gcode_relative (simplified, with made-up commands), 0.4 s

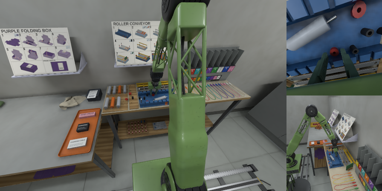R 702 -18 24, 10 1 -99, 1 100 1, 38. Base. Camera 23 182 627, 74 -11 -66, -15 -99 0

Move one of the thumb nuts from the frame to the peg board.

G91 G1 X1.1 Y-0.1 Z-18.1
